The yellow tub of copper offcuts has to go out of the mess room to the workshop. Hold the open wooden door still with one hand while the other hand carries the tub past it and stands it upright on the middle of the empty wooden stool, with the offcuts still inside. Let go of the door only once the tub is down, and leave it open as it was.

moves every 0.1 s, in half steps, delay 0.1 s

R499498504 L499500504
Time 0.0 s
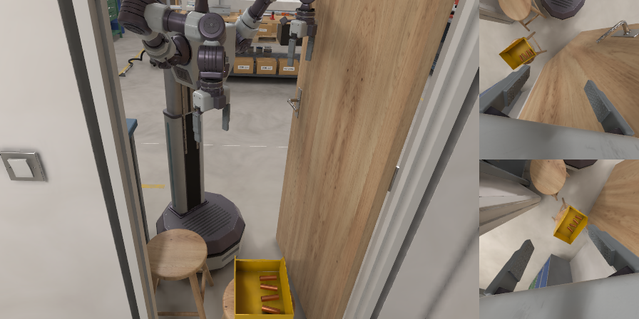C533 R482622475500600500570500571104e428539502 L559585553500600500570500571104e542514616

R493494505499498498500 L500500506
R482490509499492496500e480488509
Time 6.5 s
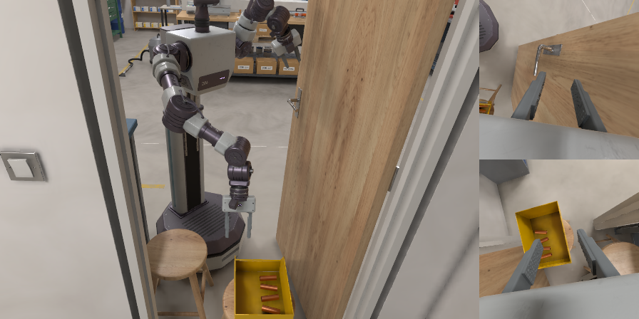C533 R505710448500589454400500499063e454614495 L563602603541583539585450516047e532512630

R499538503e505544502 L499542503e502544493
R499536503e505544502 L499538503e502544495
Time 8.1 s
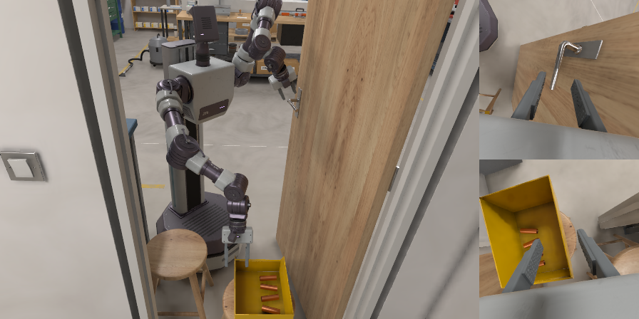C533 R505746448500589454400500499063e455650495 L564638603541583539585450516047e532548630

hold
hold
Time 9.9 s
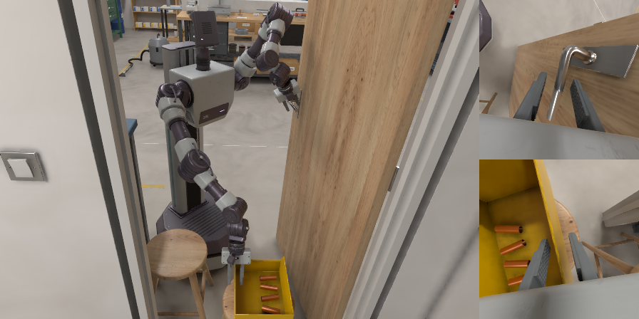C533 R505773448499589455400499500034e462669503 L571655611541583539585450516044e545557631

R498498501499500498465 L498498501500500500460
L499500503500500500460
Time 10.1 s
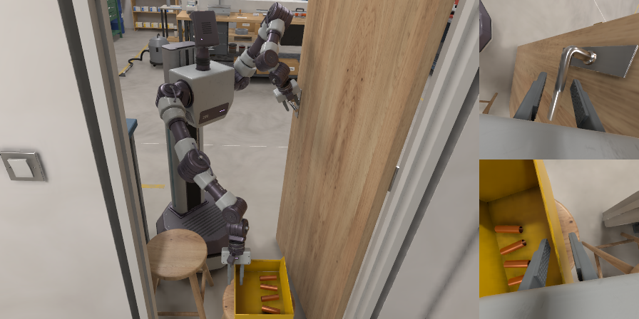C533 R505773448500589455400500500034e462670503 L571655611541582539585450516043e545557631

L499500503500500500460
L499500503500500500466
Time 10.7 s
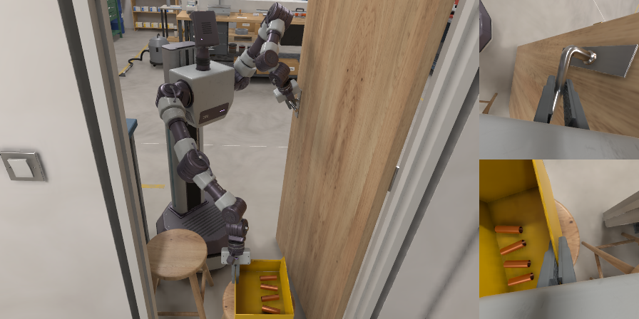C533 R505773448500589455400500500003e462669503 L571655611541582539585450516016e545557631

hold
hold
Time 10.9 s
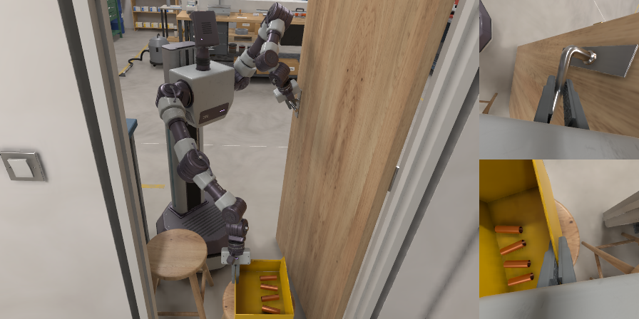C533 R505773448500589455400500500002e462669503 L571655611541582539585450516016e545557631

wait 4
R499494503500500500500 L498498501
hold
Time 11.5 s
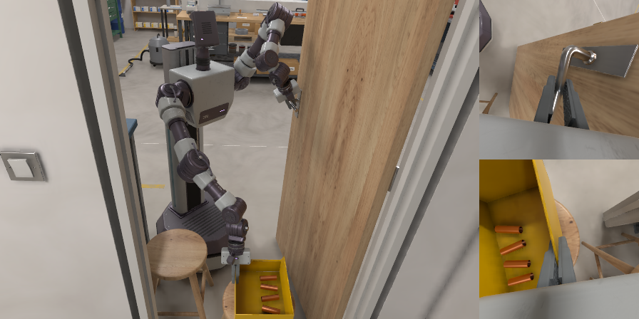C533 R505773448500589455400500500002e462669503 L571655611541582539585450516015e545557631

hold
hold
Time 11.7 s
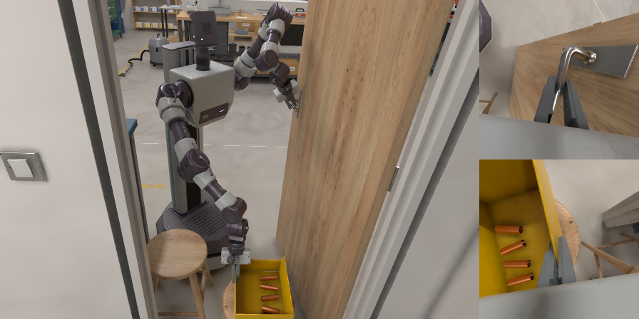C533 R505773448500589455400500500002e462669503 L571655611541582539585450516015e545557631

R499482503
R499466503
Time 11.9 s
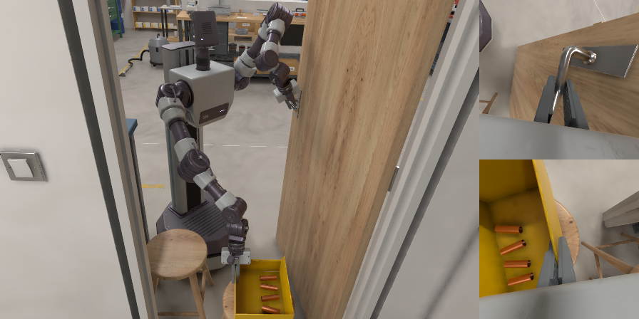C533 R505773448500589455400499500002e462669503 L571655611541582539585450516015e545557631

R502448499
R503438501
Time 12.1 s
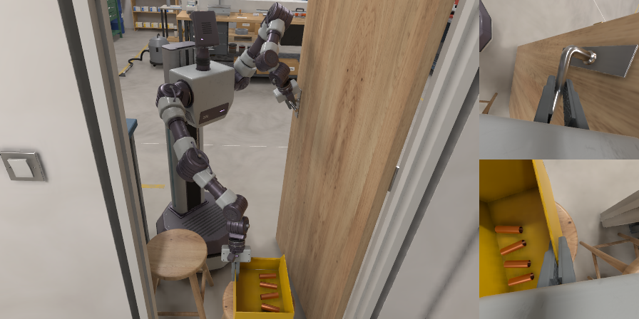C533 R504769448498589455400498500002e462667502 L571655611541582539585450516015e545557631

R503442501
R503456501
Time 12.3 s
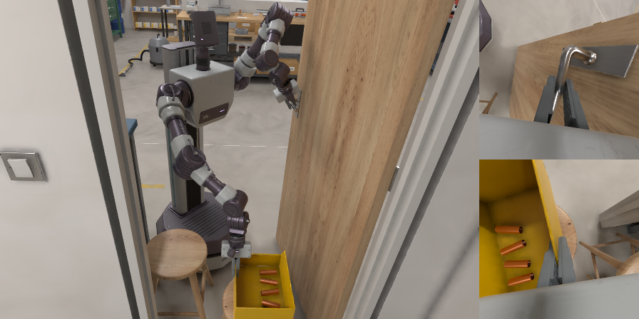C533 R505762448499589455400498500002e459663499 L571655611541582539585450516015e545557631

R500476500
hold
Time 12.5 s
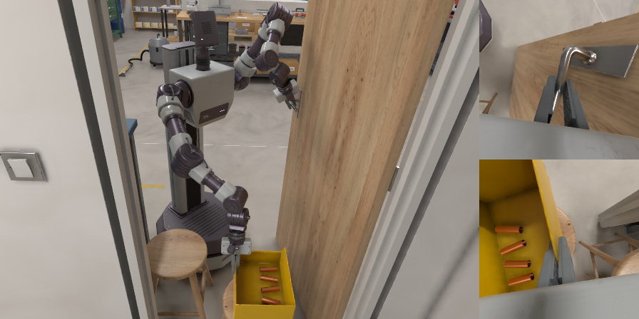C533 R505759448499590455400498500002e457660498 L571655611541582539585450516015e545557631

R501494502
R503494501498500494500
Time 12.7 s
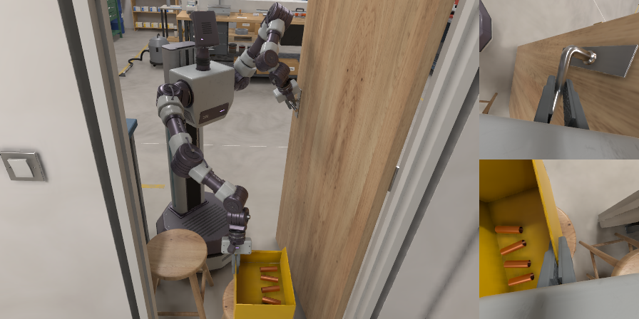C533 R504759448498589455400498500002e457660497 L571655611541582539585450516015e545557631

R503494501
R501496502498500494500
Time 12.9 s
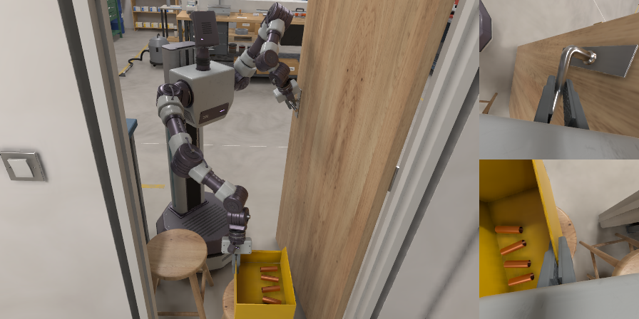C533 R505759448499589455400499500002e457660497 L571655611541582539585450516015e545557631

hold
R501494502
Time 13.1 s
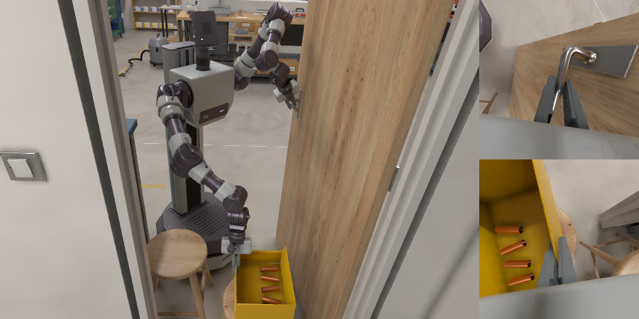C533 R505759448499589455400499500002e457660497 L571655611541582539585450516015e545557631

R499494504
R493494515500506494500
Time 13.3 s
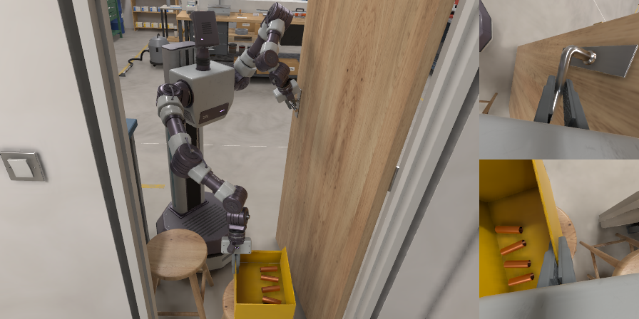C533 R505759448499589455400499500002e457660497 L571655611541582539585450516015e545557631

R483494529500512494500
R471494550501518496500
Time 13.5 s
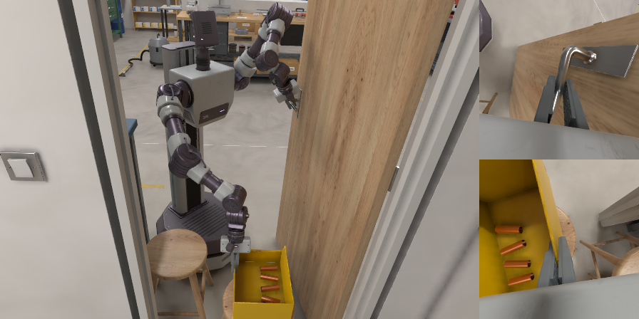C533 R503759450499589455400500503002e455660497 L571655611541582539585450516015e545557631

R459494570501524496500
R450494581501530496500e491508499
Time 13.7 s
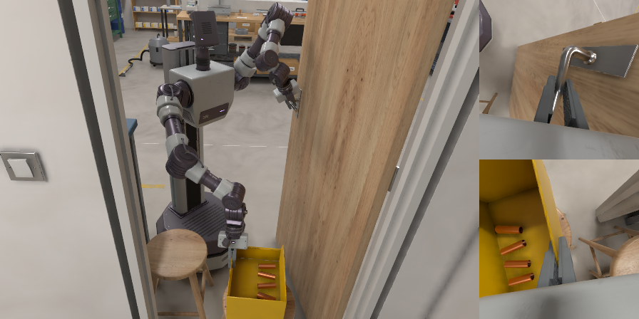C533 R500758457495589455401501512002e453660496 L571655611541582539585450516015e545557631

R446496589501532497500
R446494593501532497500e508504504
